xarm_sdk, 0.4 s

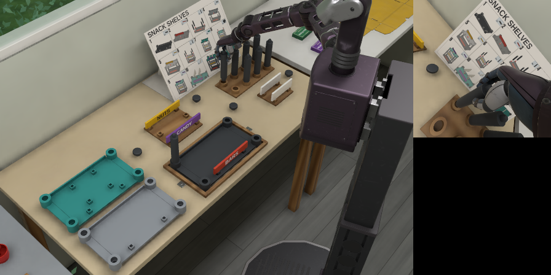R 537 -472 144, 0 0 -100, 99 -16 0, 21, tips 13 23 104, 20 57 105, 5 57 105, -8 34 49, -18 33 44. Base. Camera -23 1121 1405, 26 -65 -71, -93 -38 1
arm.set_servo_cartesian([536.6, -472.4, 144.3, 179.9, -0.1, 81.0])
arm.set_gripper_position(225)
arm.move_thumb(12.6, 22.8, 104.0)
arm.move_index(20.1, 56.6, 105.3)
arm.move_middle(5.2, 56.8, 105.3)
arm.move_ring(-8.0, 34.1, 48.9)
arm.move_little(-17.8, 33.3, 43.9)
base.move(0.0, 0.0, 0.0)

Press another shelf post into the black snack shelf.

arm.set_servo_cartesian([534.1, -445.5, 149.0, 180.0, -0.2, 85.1])
arm.set_gripper_position(67)
arm.move_thumb(13.7, 36.7, 100.0)
arm.move_index(18.9, 48.3, 103.2)
arm.move_middle(5.0, 49.2, 102.9)
arm.move_ring(-8.0, 35.1, 47.8)
arm.move_little(-17.7, 34.4, 43.7)
base.move(-0.2, 0.3, 0.0)
